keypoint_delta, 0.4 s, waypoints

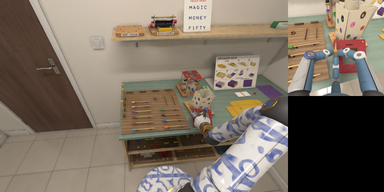R 355 660 516, 12 45 89, 83 44 -34, 11, tips 0 -15 144, 11 6 142, -11 6 142. Base. Head -2 43. Camera 1563, 0 68 73, 100 0 0

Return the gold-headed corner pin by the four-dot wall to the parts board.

R500501502491495503510505496t500498503i503503505m497502504 B500500500 E500500
